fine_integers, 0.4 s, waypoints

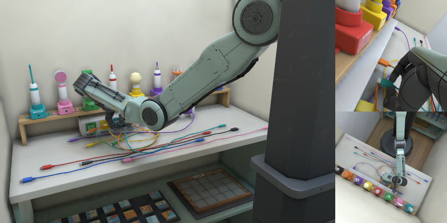R 675 198 39, 17 -5 -98, -5 -100 5, 3, tips 20 38 129, 25 68 133, 8 54 76, -13 52 67. Base. Camera -456 454 533, 87 -36 -35, -38 -92 -2
67502,19849,3882,30785,-686,2613,345,2042,3812,12912,2461,6758,13255,794,5375,7565,-1333,5220,6723,0,0,0

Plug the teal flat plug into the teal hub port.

68013,19921,3947,30814,-778,2333,0,2494,6263,11562,2961,4358,11555,792,5377,7556,-1332,5229,6725,11,0,-2
